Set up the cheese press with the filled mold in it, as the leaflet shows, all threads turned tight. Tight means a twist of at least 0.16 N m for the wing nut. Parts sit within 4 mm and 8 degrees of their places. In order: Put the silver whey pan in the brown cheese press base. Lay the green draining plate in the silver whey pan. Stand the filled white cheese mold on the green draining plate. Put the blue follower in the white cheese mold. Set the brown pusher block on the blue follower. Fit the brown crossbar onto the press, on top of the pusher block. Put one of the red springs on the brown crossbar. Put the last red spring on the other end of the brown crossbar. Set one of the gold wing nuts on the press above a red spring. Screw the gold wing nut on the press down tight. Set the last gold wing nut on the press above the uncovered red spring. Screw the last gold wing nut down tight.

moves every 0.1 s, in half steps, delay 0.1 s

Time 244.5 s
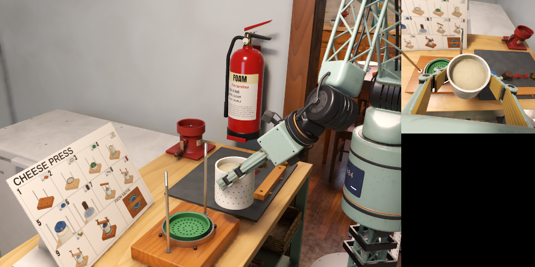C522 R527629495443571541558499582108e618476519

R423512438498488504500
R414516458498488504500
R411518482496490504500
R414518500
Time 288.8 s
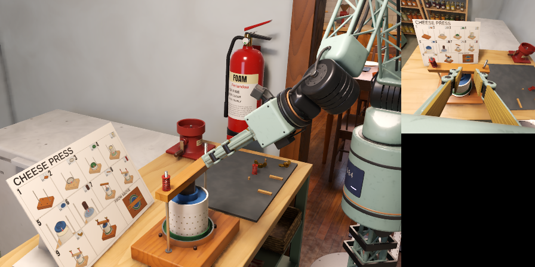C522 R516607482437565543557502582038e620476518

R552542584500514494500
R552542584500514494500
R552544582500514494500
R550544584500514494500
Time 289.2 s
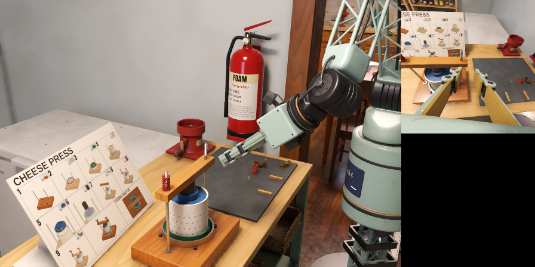C522 R527616500441566546563502577038e622471523

R550544586500514496500
R548544586500514496500
R548544586500514494500
R546546586500514494500
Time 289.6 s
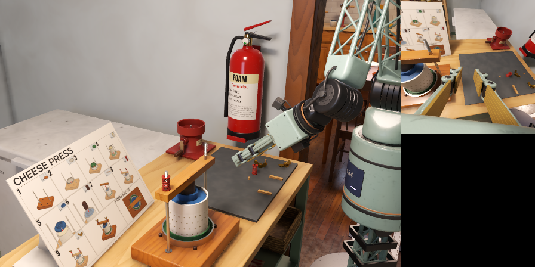C522 R538626519445567550569502572038e622469526

R544544588500514496500
R542544588500516496500
R540544590500516496500
R538546588500514496500
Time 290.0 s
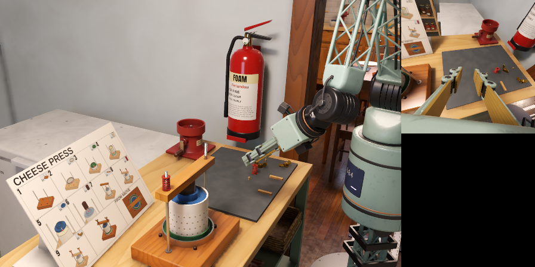C522 R547635538451568554576502565038e619469528

R536544592500514496500
R532544592498514496500
R526542593498516496500
R522542593500514496500
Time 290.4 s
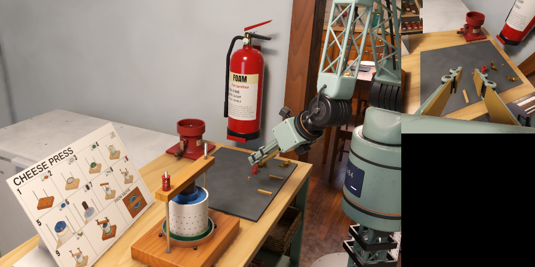C522 R555645558457569558581502558038e612472530

R516540589500514496500
R510536581498514496500
R505524560500510496500
R502516536500506498500
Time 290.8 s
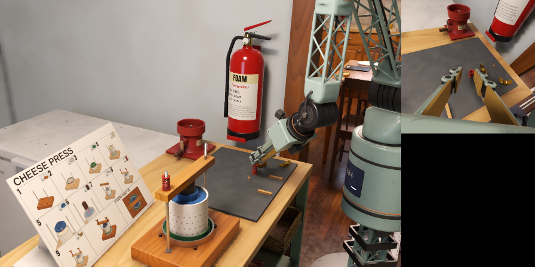C522 R557653577464571561586501550038e601476535

R501508516500504500500
R500504510
hold
hold
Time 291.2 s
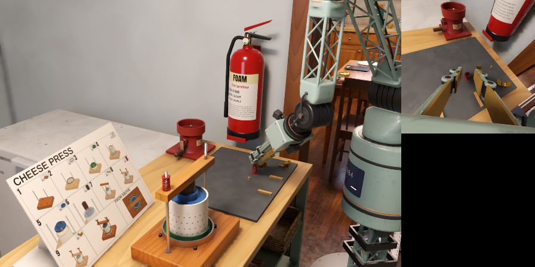C522 R558655581466571561587500548038e596478537

hold
R498508504
R496518508
R493528512
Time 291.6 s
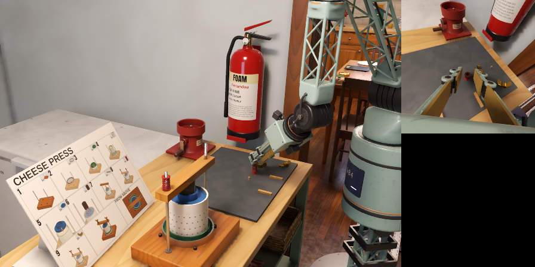C522 R557656581466571562588500548038e596478536

R493532514
R493532514
R496524510
R496516506
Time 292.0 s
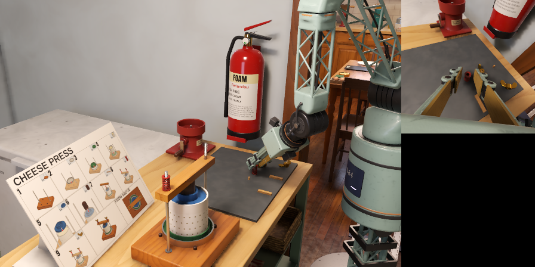C522 R556663584466571562588500548038e589485535

R498510504
R498506502
hold
hold
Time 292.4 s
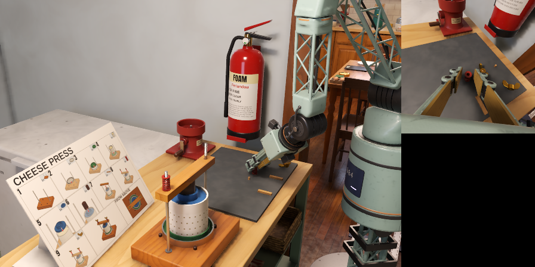C522 R555665585466571562588500548038e586487534

R502498500500500500462
hold
R500500500
hold
hold
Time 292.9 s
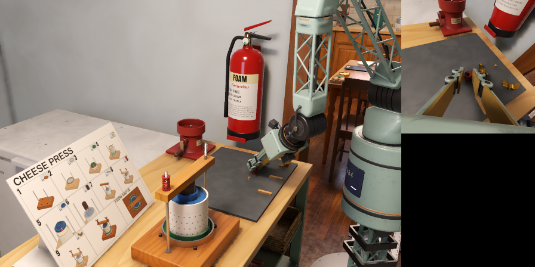C522 R555665585466571562588500548020e586487534

hold
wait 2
R500494500
R498484498
R494464492500496500500
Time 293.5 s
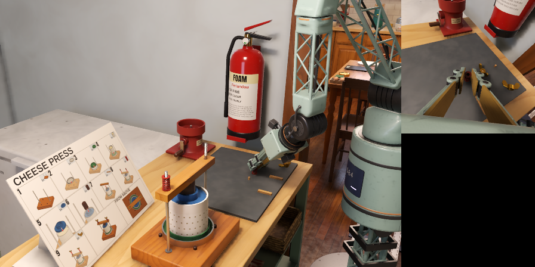C522 R555664585466571562588500548019e587487534

R489448479500492500500
R482436465500490500500
R472430453500486500500
R466428444502486500500
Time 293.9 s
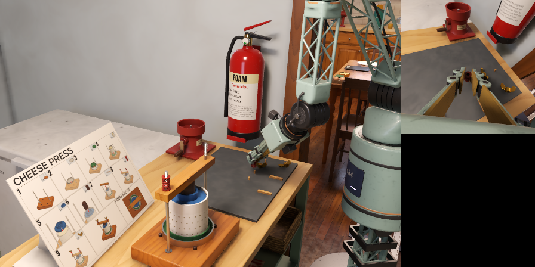C522 R553654580463571559585500553019e596477539

R465430440502486502500
R461436434500486502500
R459438434500484502500
R457438434500484502500
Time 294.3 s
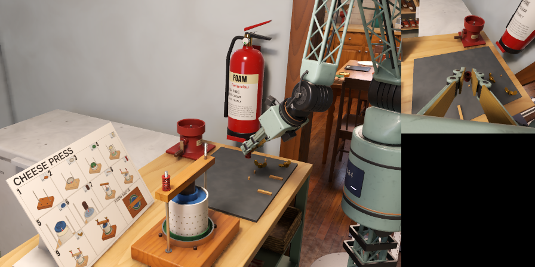C522 R545638567457571556579499561019e609466544

R457438432500486504500
R459440432500488502500
R459442432500488502500
R457442432500486502500
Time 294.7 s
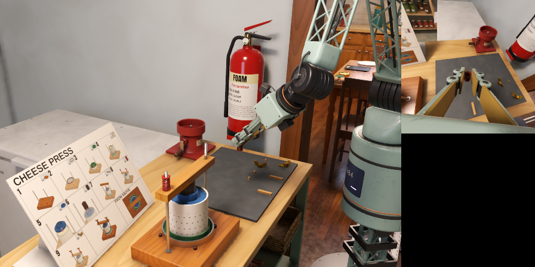C522 R536625552452571551573499569019e618461547

R457442432500486504500
R457442432500486504500
R457444428500486502500
R455448426500486502500
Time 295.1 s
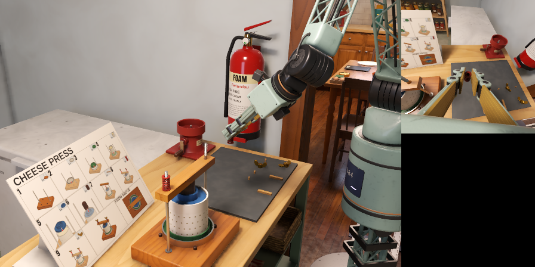C522 R527612537448571547566499575019e623458548

R455450426498486504500
R455454426498484504500
R457458424500484502500
R458470422500484502500
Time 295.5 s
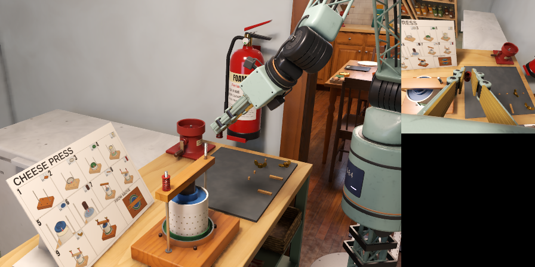C522 R518600520444571541559499581019e624458547

R463482428498486504500
R474492449498488504500
R485498469498490504500
R491502486
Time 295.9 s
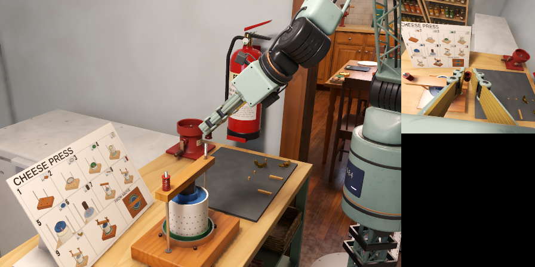C522 R510595505440571536551499586019e623461542

R496504494
hold
hold
R500500500
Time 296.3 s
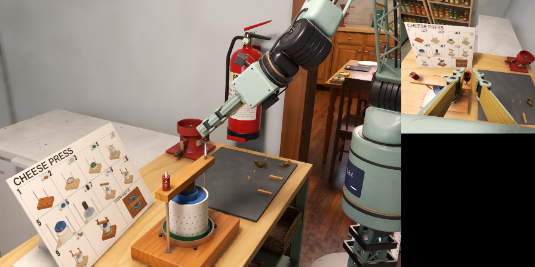C522 R509596503438571534549501587019e623461541

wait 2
R500504500
R500510500
R500516500502500498500
R500522500
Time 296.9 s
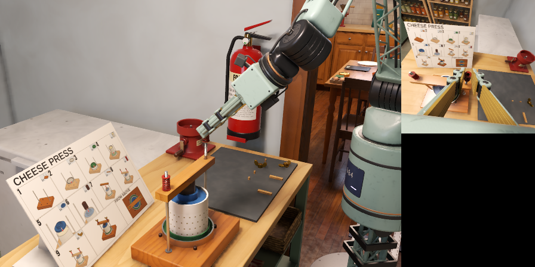C522 R509597503438571534549501587019e622461541

R500532500500500500500
R500540500
R500542498
R500538498
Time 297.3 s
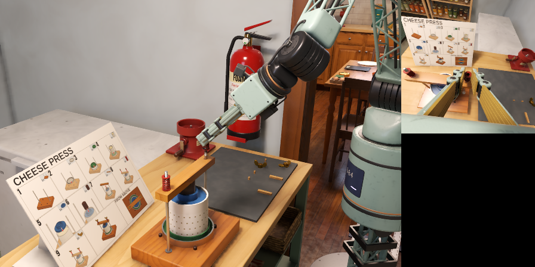C522 R509604503438571535549500587019e619464538

R500528500
R500514502498500500516
R500506500
R500502500500500498500
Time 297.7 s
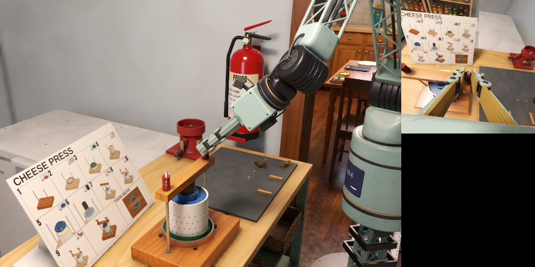C522 R509610503438571535549500587019e617467535

hold
hold
hold
R506492496
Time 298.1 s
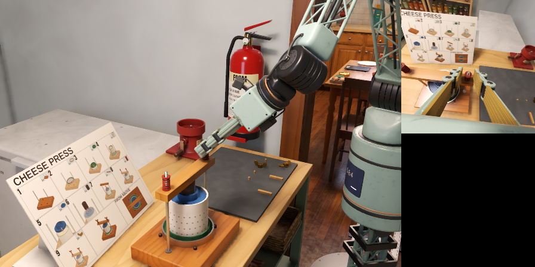C522 R509610503439571535549500587036e617467535

R514486493498502500503
R535476486494508500500
R551472480492514498508
R563476483488522495500
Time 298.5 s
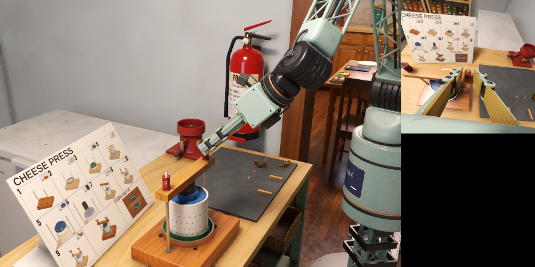C522 R512607501440572535551502586036e620465536

R566492495484528493503
R561508519484532493500
R554520541484534493500
R543532558482532491500
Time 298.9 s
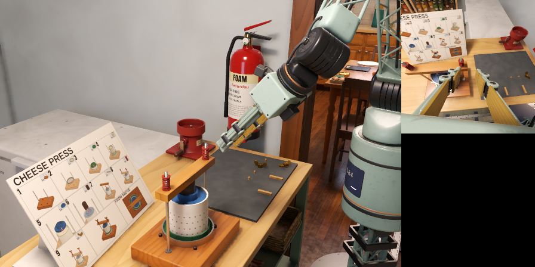C522 R527605500448577537567509574047e626461538

R539536570482532491505
R537538576482532493500
R534542580482534491500
R532544584482532491500
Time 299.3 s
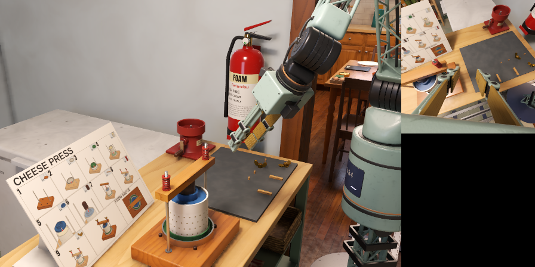C522 R535612515460584537582515555052e626458545

R530544583482532491504
R532546586482532493500
R530546587484532493500
R530546587484530491500
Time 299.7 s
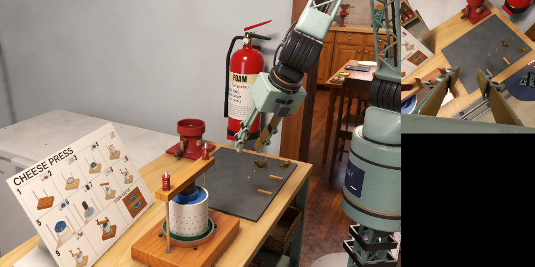C522 R542622533472590533593517531056e623455555

R528546587484530491504
R526546587484530493500
R528546585484530495500
R528546587484530495500
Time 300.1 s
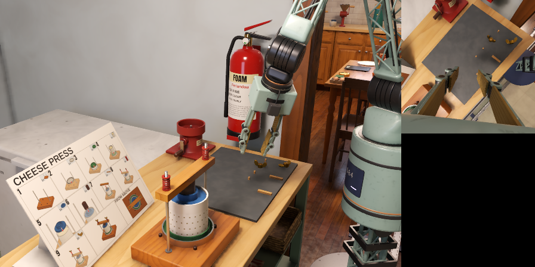C522 R548633552484595526599515507060e618454566

R528546587484528493504
R526546587484528493500
R526546585486530493500
R526544585486530495500
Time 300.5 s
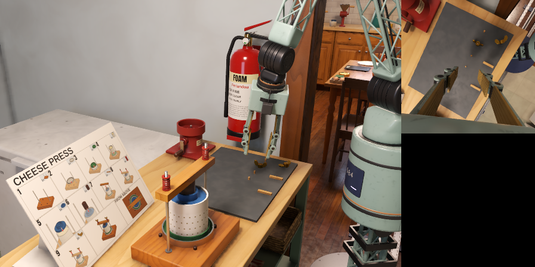C522 R554643572492599515598511483064e611455578

R524544583486528495500
R524542579488526495500
R519540573490522496503
R514528555492516498503
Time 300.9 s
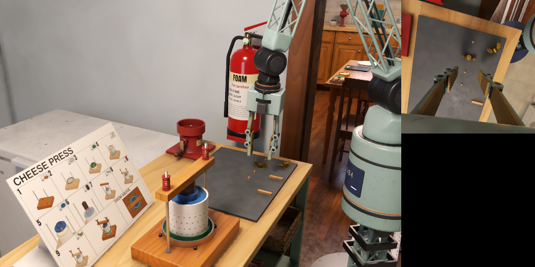C522 R559653590498600504592504461064e601458593

R509516532496510498503
R505508516
R502504508502502498500
hold
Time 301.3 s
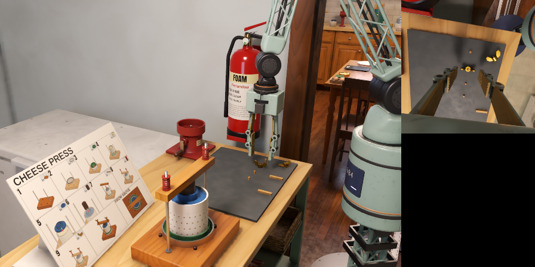C522 R561658599499600499588500453067e596460601

hold
hold
R500512500
R500524500
